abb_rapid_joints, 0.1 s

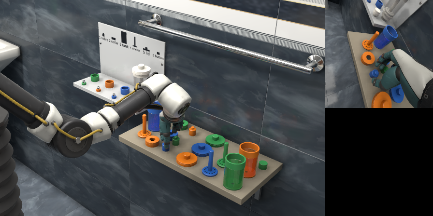R joints 34 16 72 42 -80 -49, 578 -280 35, 0 0 -100, 71 70 0, 33, tips 15 23 124, 24 71 126, 6 71 125, -10 40 66, -21 39 60. Torso joints 357. Base. Camera -316 -1037 760, 67 58 -46, 66 -75 2
MoveAbsJ [33.8,16.0,71.6,41.7,-79.7,-48.7], vmax, fine, tool0;
g_MoveTo 33.3;
Set_thumb [14.7,22.6,124.2];
Set_index [24.2,70.7,125.6];
Set_middle [5.9,71.0,125.3];
Set_ring [-9.6,40.3,66.4];
Set_little [-21.2,39.0,59.9];
Set_torso [356.9];
Set_base [0.0,0.0,0.0];

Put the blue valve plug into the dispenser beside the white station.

MoveAbsJ [33.5,15.8,70.1,41.6,-78.1,-49.8], vmax, fine, tool0;
g_MoveTo 33.0;
Set_thumb [14.9,22.4,124.2];
Set_index [24.1,70.8,125.6];
Set_ring [-9.6,40.3,66.7];
Set_little [-21.0,39.0,60.0];
Set_base [0.0,-0.1,0.0];
